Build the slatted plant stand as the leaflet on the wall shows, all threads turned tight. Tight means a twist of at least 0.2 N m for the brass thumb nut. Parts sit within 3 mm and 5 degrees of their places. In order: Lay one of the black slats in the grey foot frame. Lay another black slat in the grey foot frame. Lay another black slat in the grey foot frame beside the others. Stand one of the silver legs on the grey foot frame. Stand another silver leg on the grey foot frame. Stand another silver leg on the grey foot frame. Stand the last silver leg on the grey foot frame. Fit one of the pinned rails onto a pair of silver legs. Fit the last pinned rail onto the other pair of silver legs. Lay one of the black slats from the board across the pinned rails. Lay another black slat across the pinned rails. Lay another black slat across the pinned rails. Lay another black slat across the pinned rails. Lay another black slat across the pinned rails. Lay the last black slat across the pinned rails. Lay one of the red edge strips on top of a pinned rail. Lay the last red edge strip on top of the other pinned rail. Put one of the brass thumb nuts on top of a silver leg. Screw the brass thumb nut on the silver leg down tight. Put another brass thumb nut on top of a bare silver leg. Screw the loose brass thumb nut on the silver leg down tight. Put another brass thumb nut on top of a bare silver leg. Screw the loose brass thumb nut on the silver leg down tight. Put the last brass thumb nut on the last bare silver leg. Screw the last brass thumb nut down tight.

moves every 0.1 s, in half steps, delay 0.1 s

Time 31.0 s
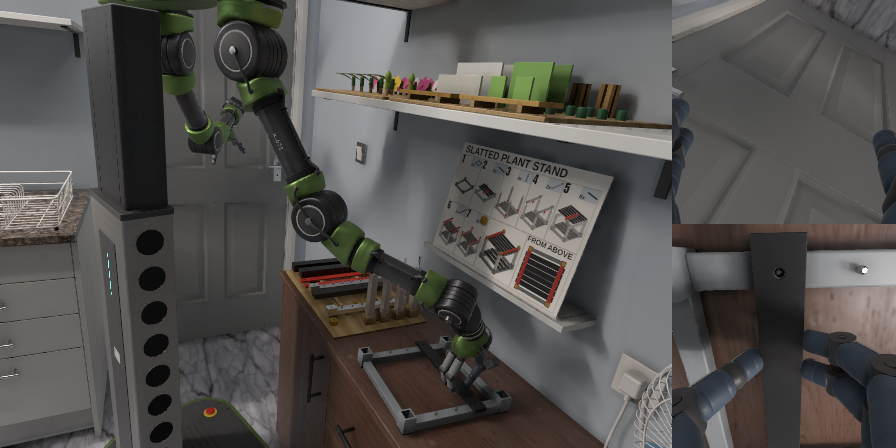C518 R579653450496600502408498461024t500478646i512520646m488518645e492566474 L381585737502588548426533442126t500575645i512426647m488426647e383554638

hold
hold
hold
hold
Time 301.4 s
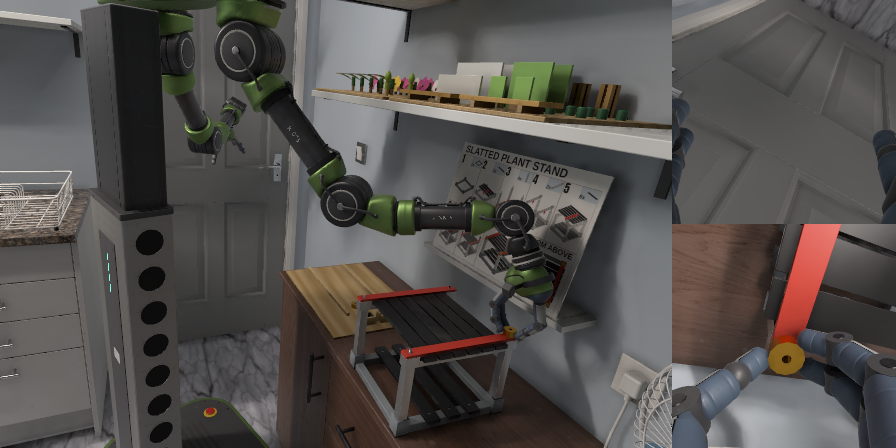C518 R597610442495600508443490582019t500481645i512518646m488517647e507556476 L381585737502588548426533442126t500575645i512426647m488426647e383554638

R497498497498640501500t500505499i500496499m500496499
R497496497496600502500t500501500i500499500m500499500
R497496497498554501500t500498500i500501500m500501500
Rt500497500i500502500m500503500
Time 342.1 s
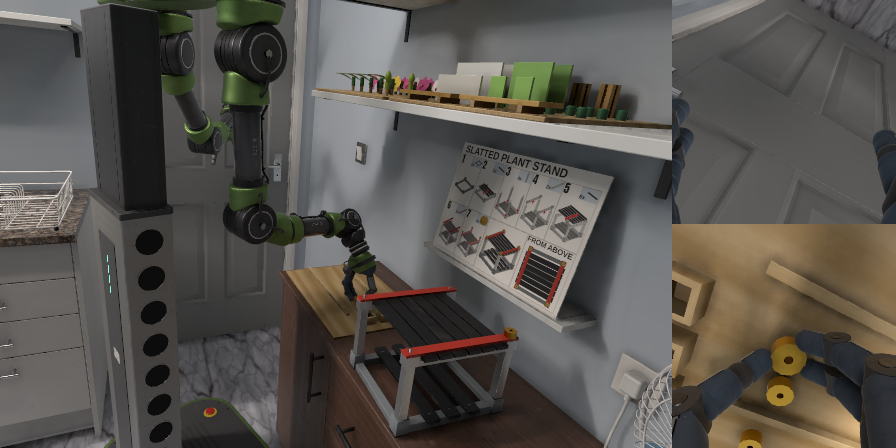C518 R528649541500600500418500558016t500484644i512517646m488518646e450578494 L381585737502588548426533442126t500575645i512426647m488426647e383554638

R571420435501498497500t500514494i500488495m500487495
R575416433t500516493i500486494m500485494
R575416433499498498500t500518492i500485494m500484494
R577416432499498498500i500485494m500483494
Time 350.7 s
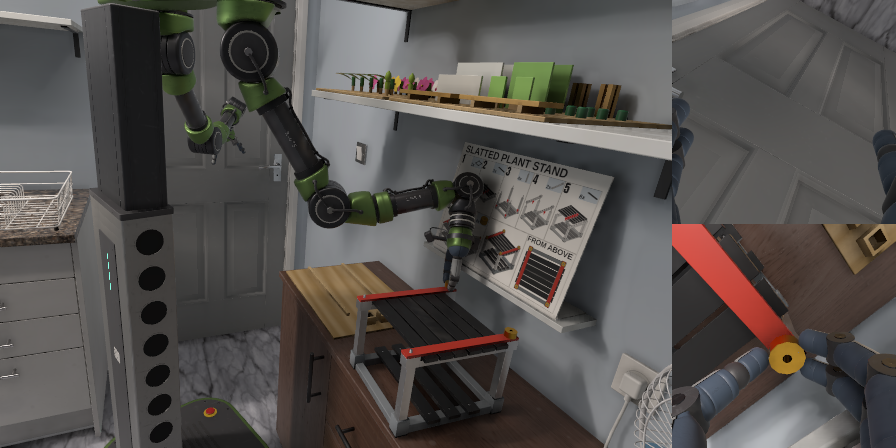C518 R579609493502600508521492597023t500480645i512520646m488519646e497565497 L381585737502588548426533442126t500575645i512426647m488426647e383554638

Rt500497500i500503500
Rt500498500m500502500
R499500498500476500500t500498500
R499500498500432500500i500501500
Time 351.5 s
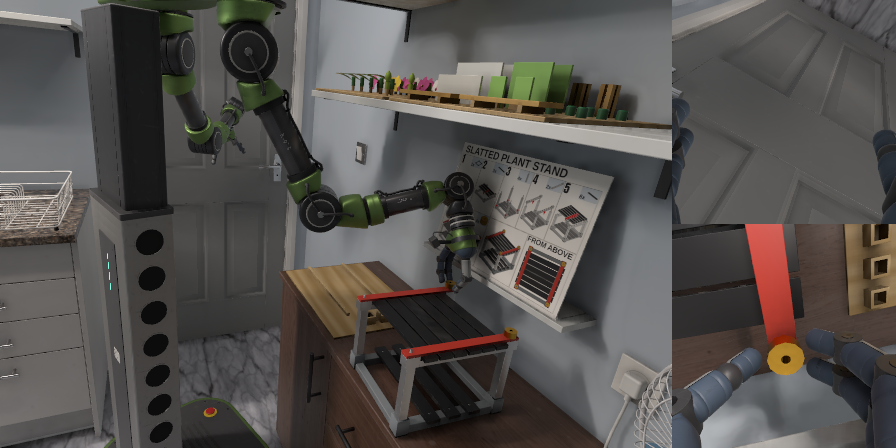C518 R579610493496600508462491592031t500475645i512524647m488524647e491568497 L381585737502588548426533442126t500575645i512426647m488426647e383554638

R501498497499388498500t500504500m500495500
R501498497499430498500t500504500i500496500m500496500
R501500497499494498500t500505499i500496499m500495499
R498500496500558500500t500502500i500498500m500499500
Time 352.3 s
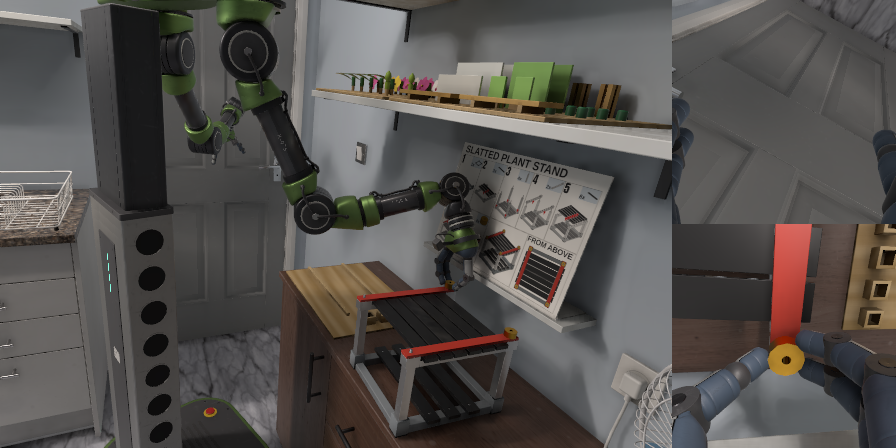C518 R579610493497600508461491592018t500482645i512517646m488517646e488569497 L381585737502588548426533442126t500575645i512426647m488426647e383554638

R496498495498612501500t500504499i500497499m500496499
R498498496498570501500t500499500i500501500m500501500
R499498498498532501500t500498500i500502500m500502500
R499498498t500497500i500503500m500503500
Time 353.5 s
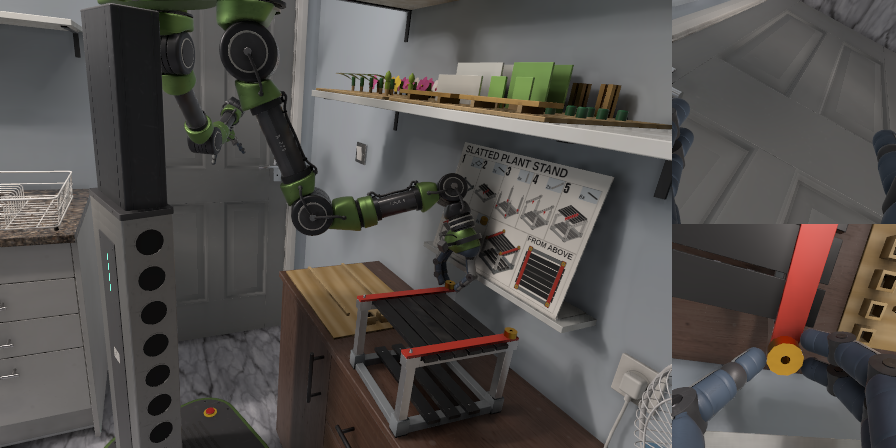C518 R579610493493600506429491570023t500479646i512520647m488519647e487570496 L381585737502588548426533442126t500575645i512426647m488426647e383554638

R501500497499492498500t500509497i500493498m500493498
R498500496500558500500t500503499i500498499m500498499
R496500495500604500500t500507498i500494498m500494498
R497500497500628500500t500512496i500490497m500490497
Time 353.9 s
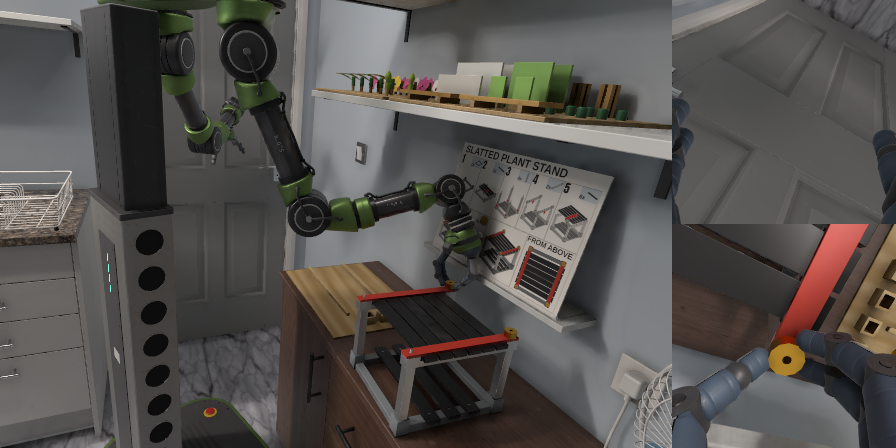C518 R579610493494600506429491570019t500482645i512517646m488517646e485571496 L381585737502588548426533442126t500575645i512426647m488426647e383554638

R497500497500636500500t500513495
R497498497500638500500t500512496
R496498495498614501500t500506498i500496498m500495498
R498498496498570501500t500499500i500500499m500501500
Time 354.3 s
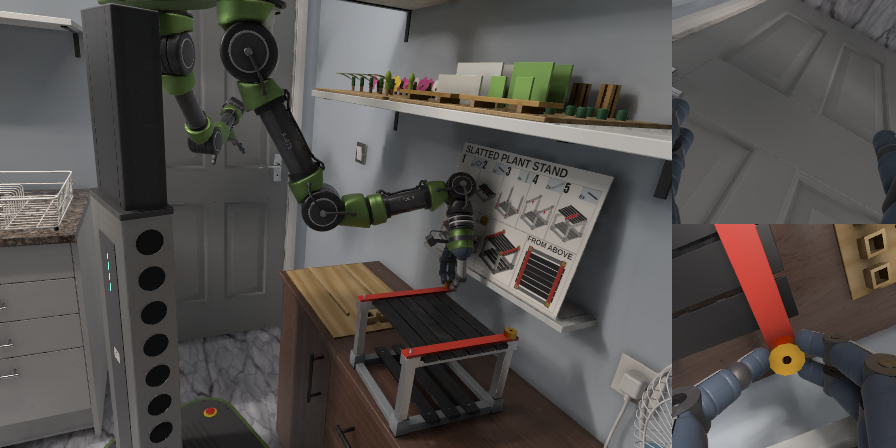C518 R579610493500600509500491600016t500483644i512516646m488516646e493567497 L381585737502588548426533442126t500575645i512426647m488426647e383554638

Rt500498500i500502500m500502500
R499498498t500497500i500503500m500503500
R499500498500478500500t500496500i500504500m500503500
R499500498500434500500m500503500
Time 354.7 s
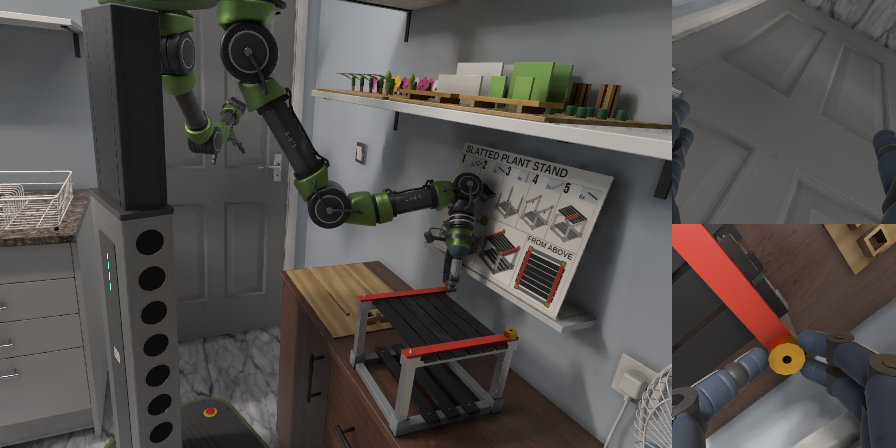C518 R579610493502600508518492598023t500479644i512520646m488520646e496566497 L381585737502588548426533442126t500575645i512426647m488426647e383554638

R502500499500394500500i500503500m500503500
R502498499500372500500t500498501i500503501m500503500
R502498499500366500500t500503501i500497501m500496500
R499498498499364498500
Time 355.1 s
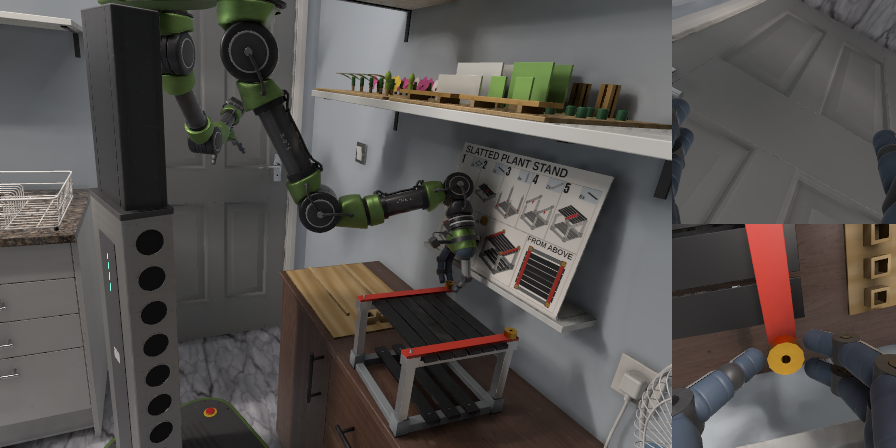C518 R579610493495600508453491588028t500477645i512522647m488522646e489569497 L381585737502588548426533442126t500575645i512426647m488426647e383554638

R501500497499388498500t500504500i500495500
R501500497499430498500t500503499i500497499
R499500498499492498500t500509497i500493498m500494498
R497498497502558499500t500509497i500493498m500493498
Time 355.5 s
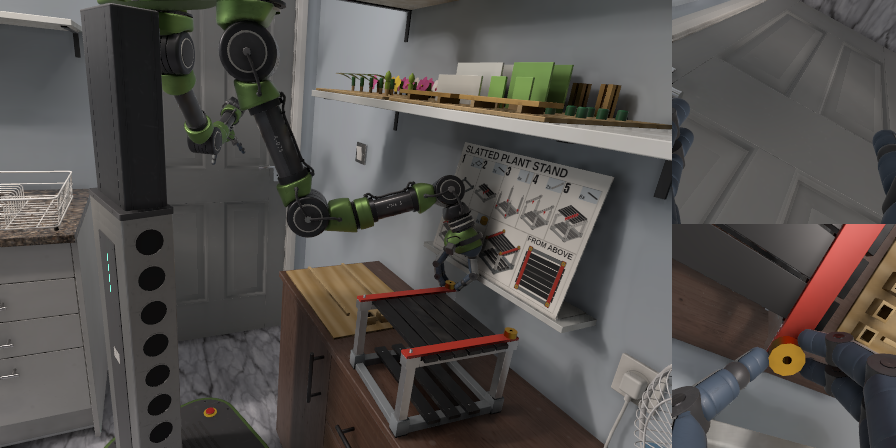C518 R579610493493600504417492555020t500481645i512518646m488518646e485571495 L381585737502588548426533442126t500575645i512426647m488426647e383554638

R497498497502604499500m500494498
R497498497500628500500
R497498497498636501500
R497498497498638501500
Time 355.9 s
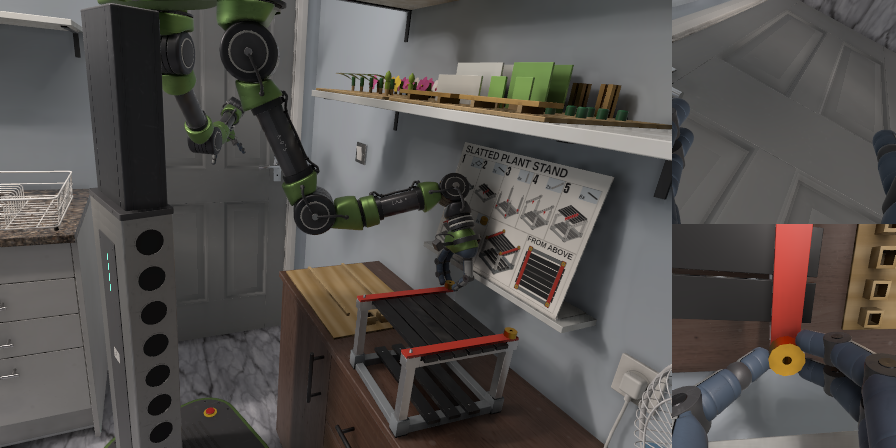C518 R579610493497600508461491591017t500482645i512517646m488517646e488570496 L381585737502588548426533442126t500575645i512426647m488426647e383554638

R497498497498614501500t500504499i500497499m500497499
R498498496498570501500t500499500i500499500m500499500
Rt500498500i500502500m500502500
R498498496500508500500t500497500i500503500m500503500
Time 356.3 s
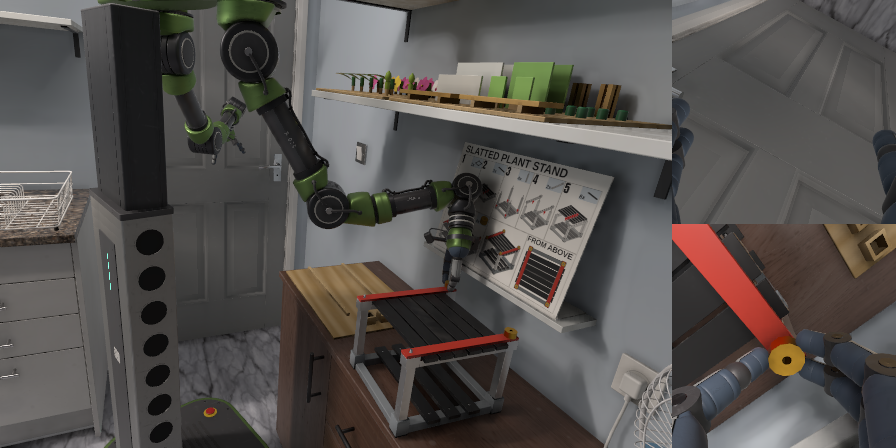C518 R579610493501600508520492598020t500481645i512517646m488518646e496565498 L381585737502588548426533442126t500575645i512426647m488426647e383554638

Rt500497500i500504500m500504500
Rt500497500i500504500m500504500
Rt500497500i500504500
Rt500497500m500503500
R499500498500492500500
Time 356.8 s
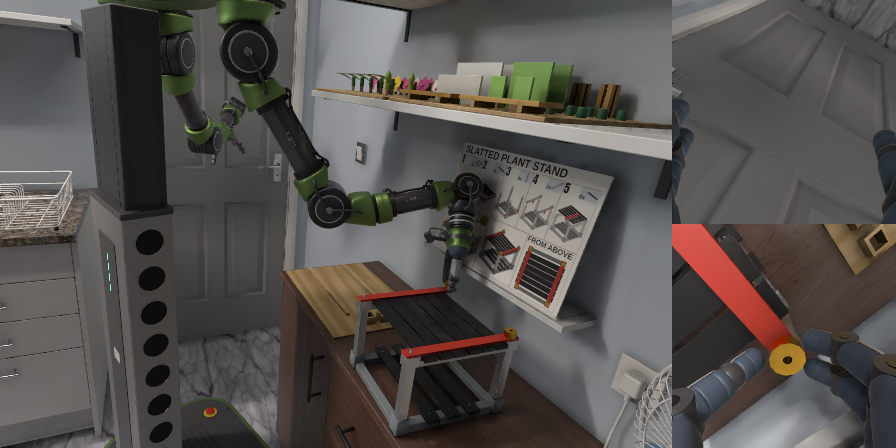C518 R579610493502600508521492597028t500477645i512522646m488522646e496565497 L381585737502588548426533442126t500575645i512426647m488426647e383554638

R500500500500456500500
R502500499502414499500
R502498499502380499500
R501498497500368500500t500503500i500496500m500496500
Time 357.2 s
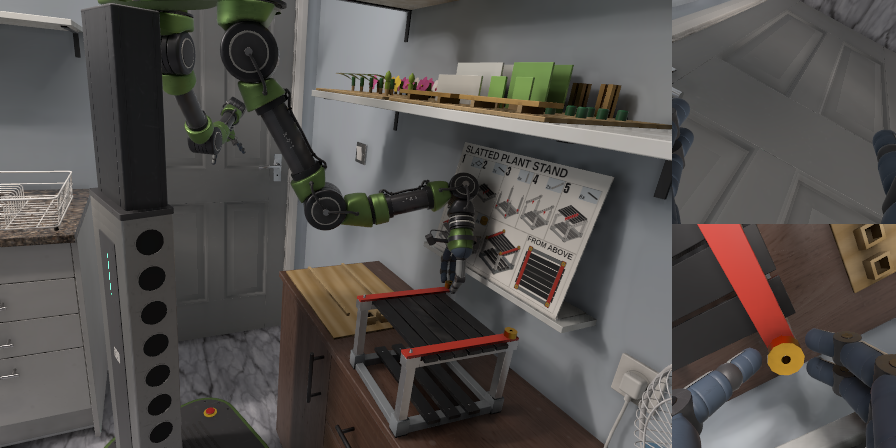C518 R579610493499600509491491599031t500475645i512523646m488524646e494567497 L381585737502588548426533442126t500575645i512426647m488426647e383554638

R499498498499364498500t500504500
R502498499499372498500i500495500m500496500
R502500499499408498500t500504500i500496500m500496500
R501498497499458498500t500501500i500498500m500499500
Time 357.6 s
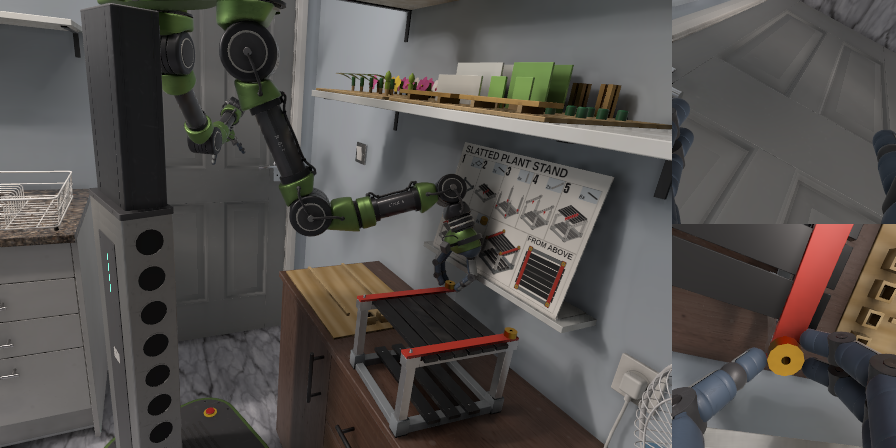C518 R579610493493600505420491559023t500479645i512519646m488519646e485571495 L381585737502588548426533442126t500575645i512426647m488426647e383554638

R498500496499528498500t500510497i500493498m500492498
R496500495502584499500t500514495i500489496m500489496
R497500497500620500500t500507498i500494498m500494498
R497498497500632500500t500506498i500494498m500494498
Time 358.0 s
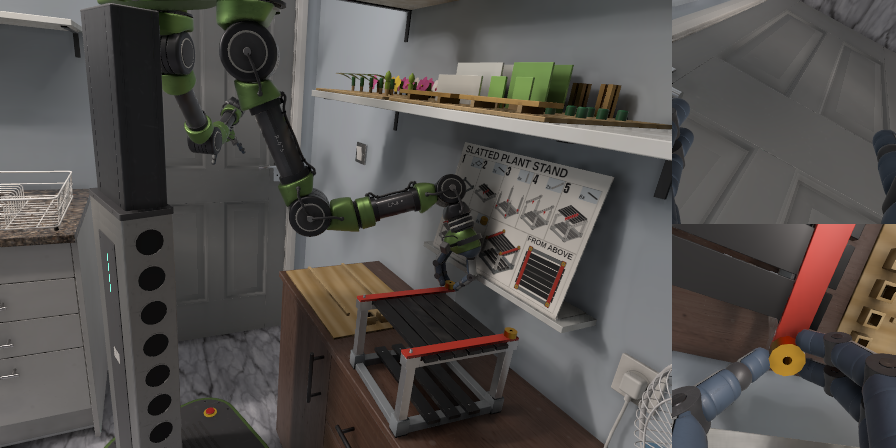C518 R579610493495600508444491582017t500483644i512517646m488517646e487570496 L381585737502588548426533442126t500575645i512426647m488426647e383554638

R497498497498636501500
R497498497498630501500t500506498i500495499m500496499
R497498497498592501500t500502500i500498500m500499500
R498498496498550501500t500499500i500501500m500501500
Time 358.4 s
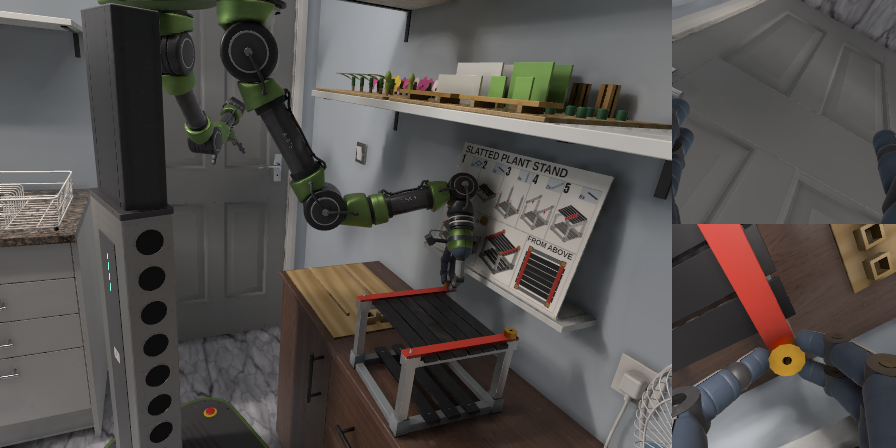C518 R579610493501600508514492599018t500482644i512517646m488517646e495566497 L381585737502588548426533442126t500575645i512426647m488426647e383554638

Rt500498500i500502500m500502500
R499498498500498500500t500497500i500504500m500503500
R499500498502456499500t500496500i500504500m500503500
R502500499502412499500t500497500m500503500
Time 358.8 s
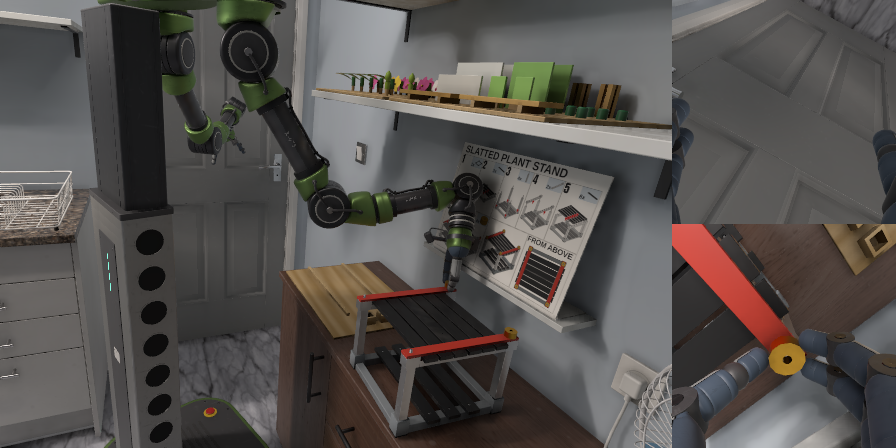C518 R579610493502600508519492598023t500480645i512520646m488519646e496565497 L381585737502588548426533442126t500575645i512426647m488426647e383554638

R502500499500380500500t500497500i500503500m500503500
R502498499500366500500t500503501i500496500m500496500
R502498499499364498500t500503501m500496500
R501498497499372498500
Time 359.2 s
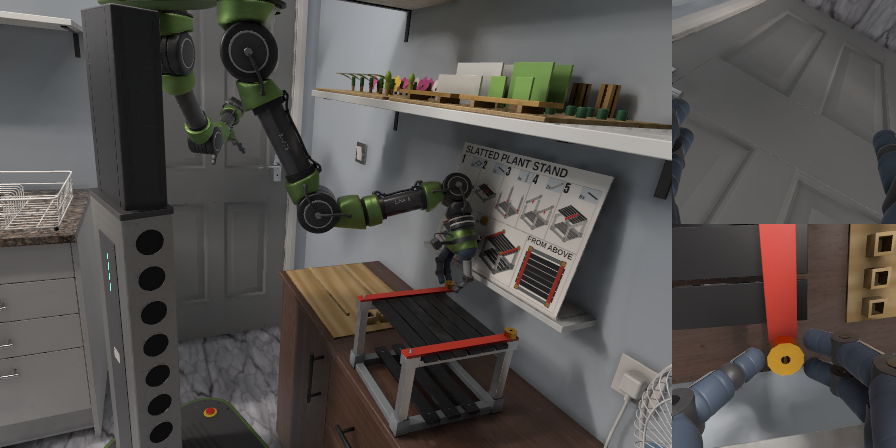C518 R579610493494600507444491582023t500479645i512520646m488519646e488570496 L381585737502588548426533442126t500575645i512426647m488426647e383554638

R499498498499408498500t500502500
R499498498499458498500t500509497i500493498m500493498
R498500496501528497500t500515494i500489496m500489496
R498500496502584499500
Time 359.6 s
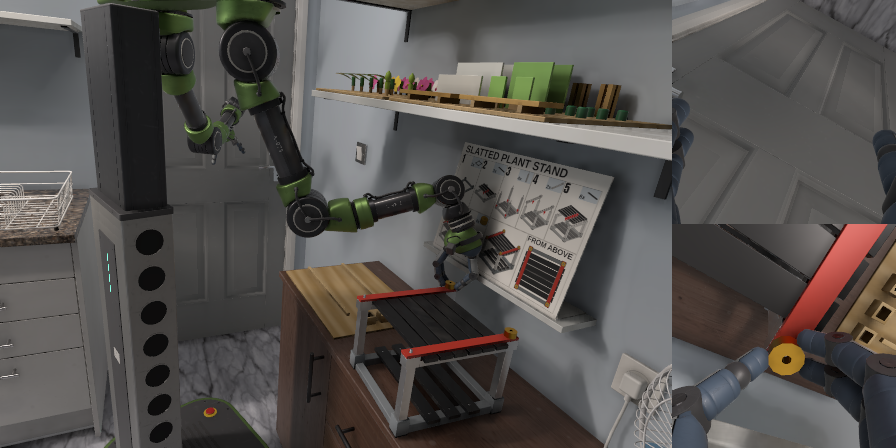C518 R579610493493600504418492556018t500482645i512517646m488517646e484571495 L381585737502588548426533442126t500575645i512426647m488426647e383554638

R497500497500620500500t500511496i500491497m500491497
R497498497500632500500t500509497i500492498m500492498
R497498497498636501500t500508497m500493498
R496498495498630501500t500506498i500494498m500495498
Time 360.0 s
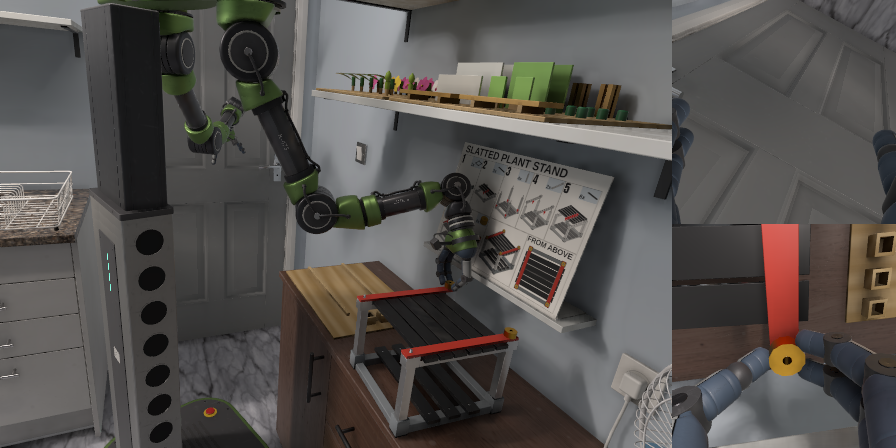C518 R579610493498600509470491595017t500483645i512517646m488516646e489569497 L381585737502588548426533442126t500575645i512426647m488426647e383554638

R497498497498592501500t500502499i500498499m500498499
R498498496498550501500t500499500i500501500m500501500
Rt500498500i500502500m500502500
R499498498501498502500t500497500i500503500m500503500
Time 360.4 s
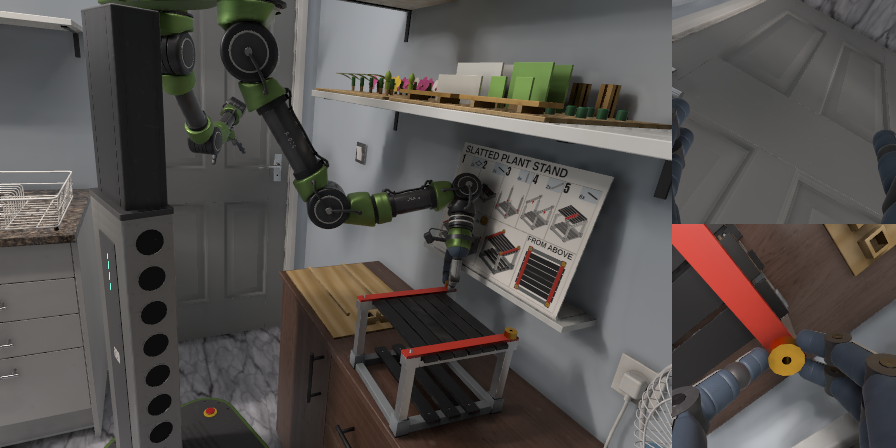C518 R579610493502600508520492598019t500481645i512518646m488518646e496566497 L381585737502588548426533442126t500575645i512426647m488426647e383554638

R499500498501456502500t500496500i500504500m500504500
R502500499502412499500t500497500
R502500499500380500500t500498500i500503500m500503500
R500498500499368498500t500503501i500496501m500497501
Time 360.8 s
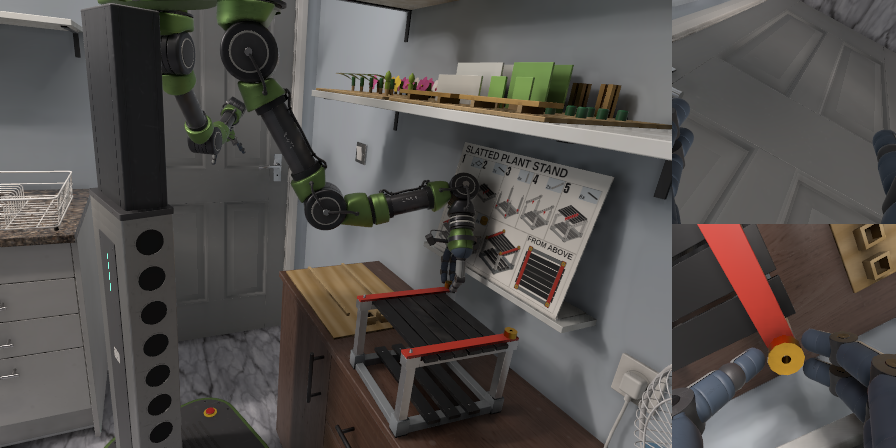C518 R579610493499600509491491599027t500477645i512521646m488521646e494567497 L381585737502588548426533442126t500575645i512426647m488426647e383554638

R499498498499364498500
R499498498499372498500i500495500
R501498497499408498500t500503499m500498499
R501500497499458498500t500508497i500494498m500494498
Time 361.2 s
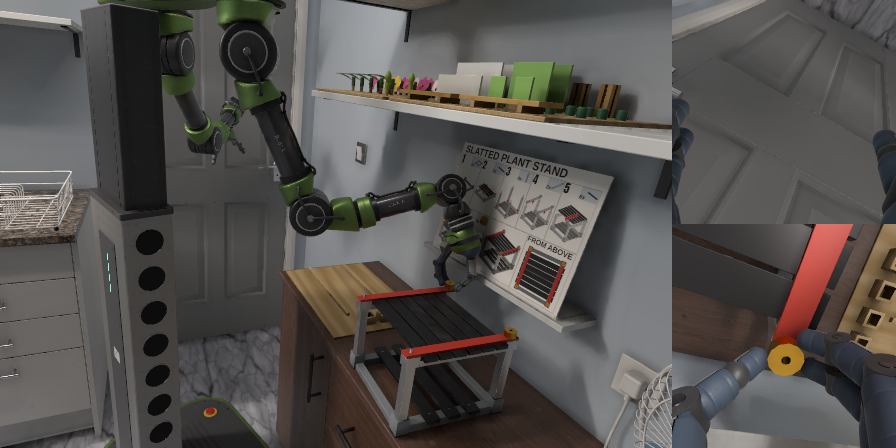C518 R579610493493600505424491564021t500480646i512518647m488518647e486571496 L381585737502588548426533442126t500575645i512426647m488426647e383554638

R499500498502526499500t500502500i500499500m500499500
R497500497502584499500
R497498497500620500500t500503499i500496499m500497499
R498498496498634501500t500506498i500494498m500495498
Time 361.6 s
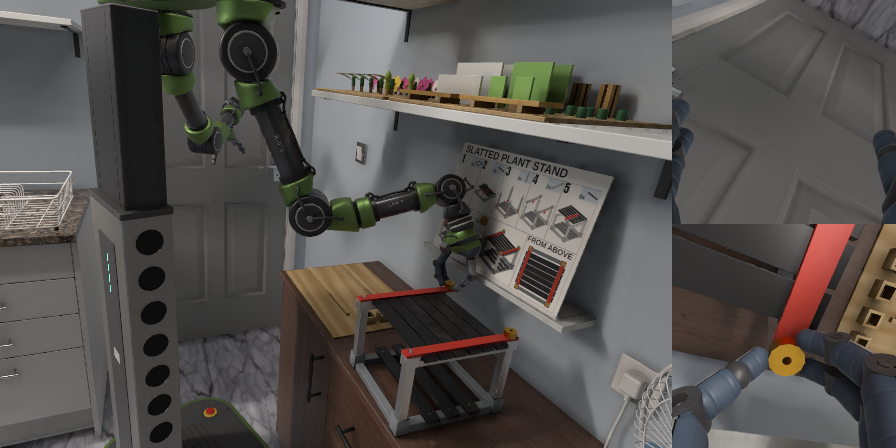C518 R579610493495600508444491582019t500481646i512517647m488518647e487570496 L381585737502588548426533442126t500575645i512426647m488426647e383554638

R497498497498636501500t500505498i500496498m500496498
R496498495498630501500t500503499i500497499m500497499
R498498496498592501500t500501500i500499500m500499500
R498498496500550500500t500499500i500501500m500501500
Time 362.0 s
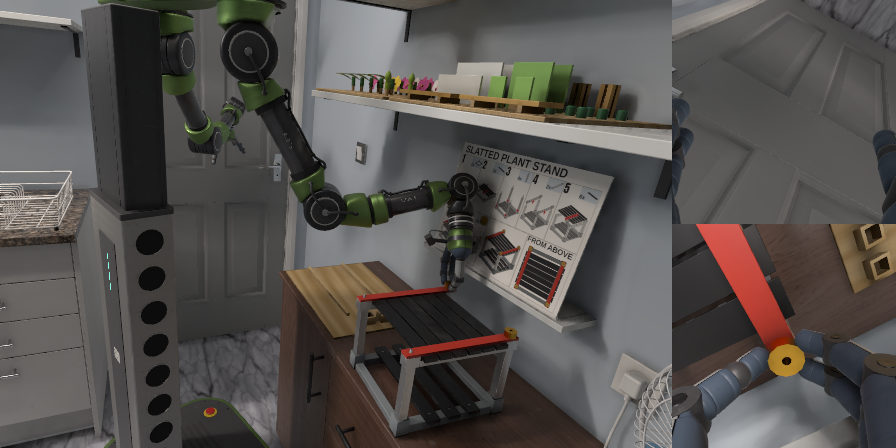C518 R579610493501600508514492599019t500481645i512517647m488517646e495566497 L381585737502588548426533442126t500575645i512426647m488426647e383554638

Rt500498500i500503500m500503500
R499498498500504500500t500496500i500504500m500504500
R499498498t500495500i500505500m500505500
Ri500505500
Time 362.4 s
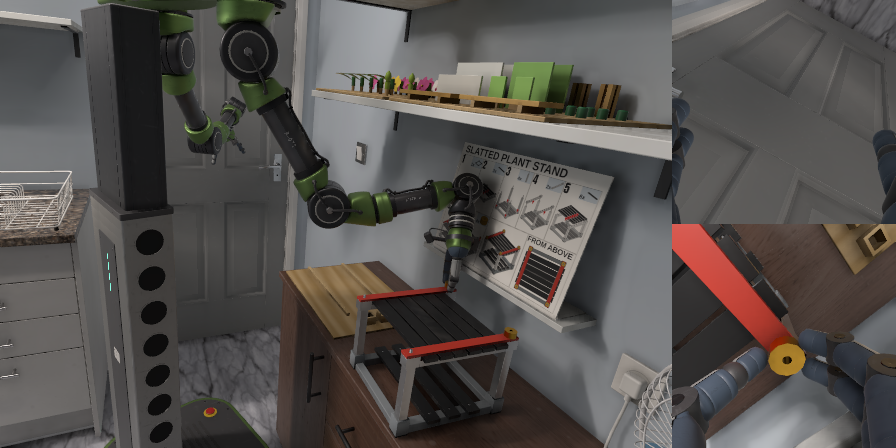C518 R579610493502600508521492597024t500478645i512520647m488520646e496565497 L381585737502588548426533442126t500575645i512426647m488426647e383554638

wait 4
R497500499
hold
R497500499
hold
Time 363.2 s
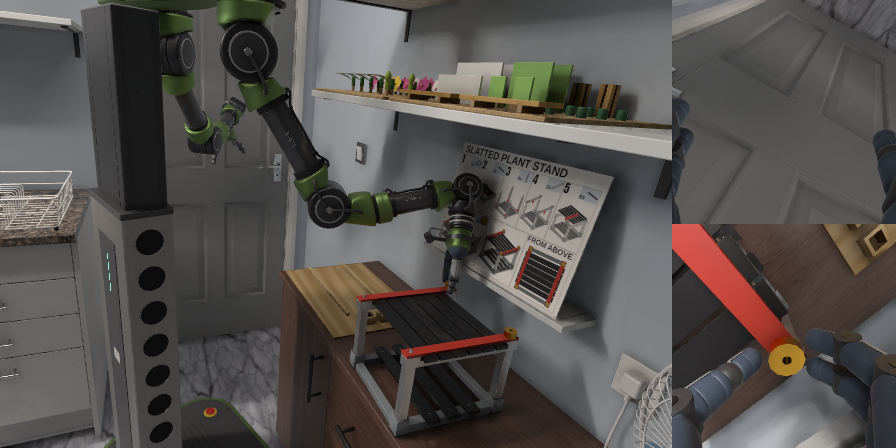C518 R579610493502600508521492597031t500475646i512524647m488524646e496565497 L381585737502588548426533442126t500575645i512426647m488426647e383554638

hold
R499498498500456500500
R501498497500410500500
R501498497500376500500
R501498497500366500500t500504500i500495500m500496500
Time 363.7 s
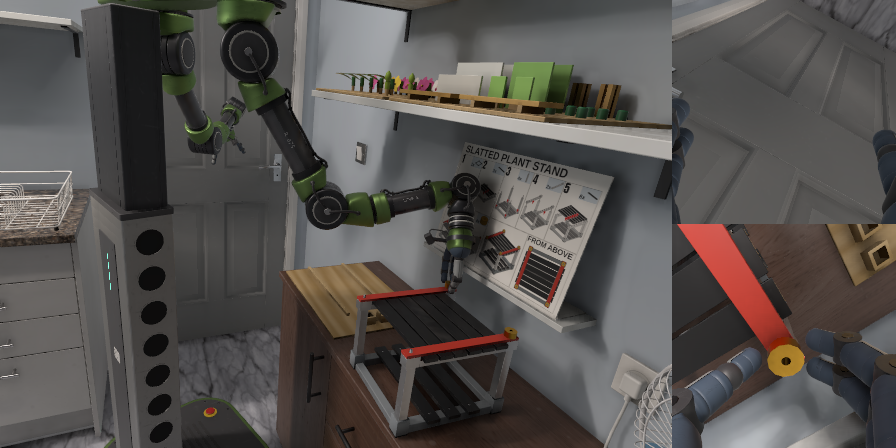C518 R579610493499600508491491599031t500475646i512524647m488524646e492568497 L381585737502588548426533442126t500575645i512426647m488426647e383554638

R500498500501364497500t500505500m500495500
R502498499501372497500t500505500i500495500
R501500497499408498500t500501500i500499500m500499500
R501500497499458498500t500506498i500496499m500497499
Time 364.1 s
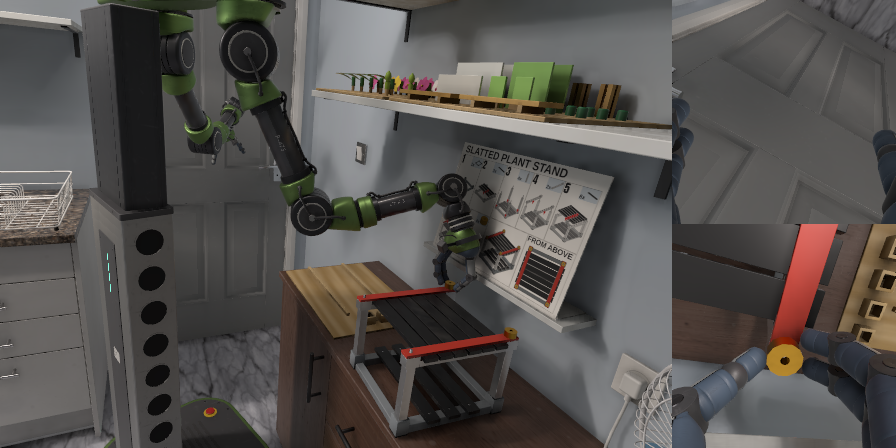C518 R579610493493600506424491564023t500480646i512519647m488519646e485571495 L381585737502588548426533442126t500575645i512426647m488426647e383554638

R498500496499528498500t500512495i500490497m500491497
R497500497500584500500t500516494i500487496m500488496
R497498497500620500500t500512496i500490497m500490497
R497498497500632500500
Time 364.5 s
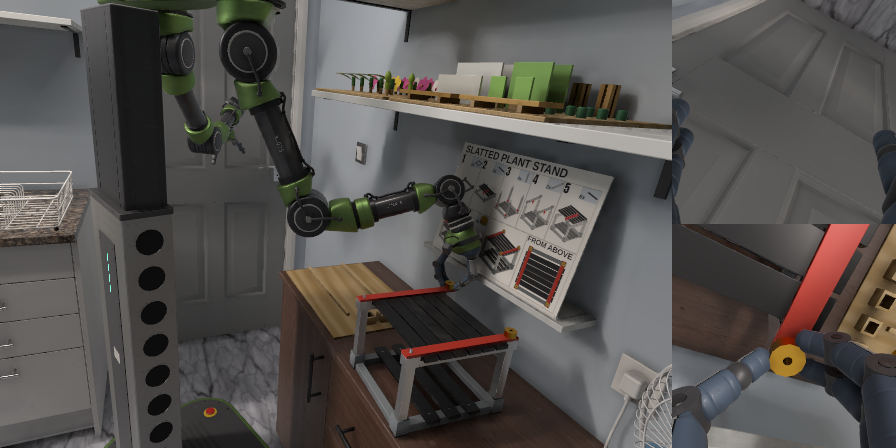C518 R579610493494600506429491570017t500483644i512516646m488517646e485571496 L381585737502588548426533442126t500575645i512426647m488426647e383554638

R497498497500636500500t500510496i500492497m500492497
R497498497498630501500t500507497i500494498m500494498
R497498497498594501500t500503499i500498499m500498499
R498498496498550501500t500499500i500501500m500501500
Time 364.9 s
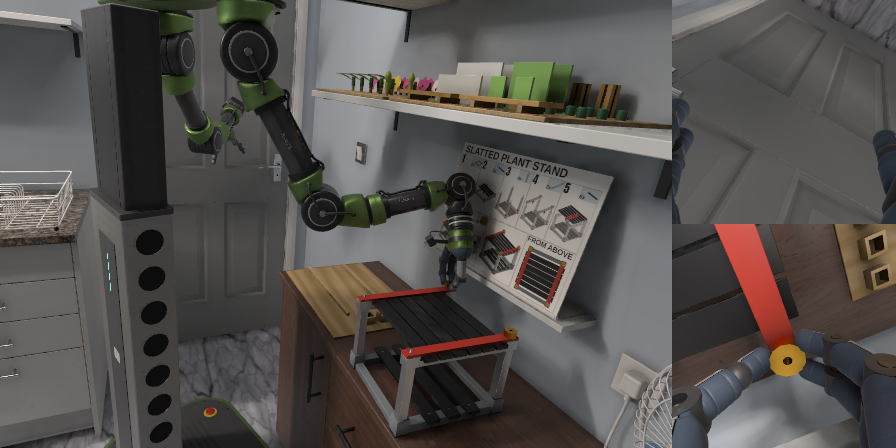C518 R579610493500600509499491600017t500483644i512516646m488517646e493567497 L381585737502588548426533442126t500575645i512426647m488426647e383554638

Rt500498500i500502500m500502500
R499498498500496500500t500497500i500503500m500503500
R499498498500456500500t500496500i500504500m500504500
R500500500500412500500m500503500
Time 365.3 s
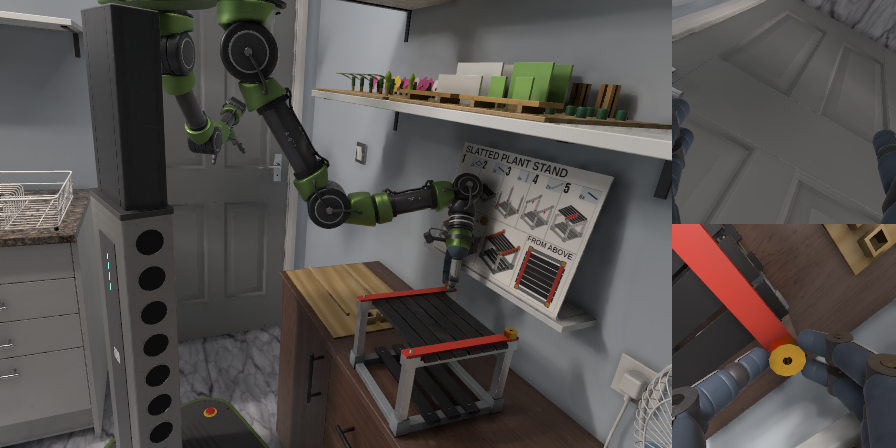C518 R579610493502600508519492598022t500480644i512519646m488520646e495566497 L381585737502588548426533442126t500575645i512426647m488426647e383554638

R502500499500380500500t500497500i500504500
R502500499500368500500t500502501i500496500m500497500
R501498497502364499500
R501498497501372497500i500496500m500496501
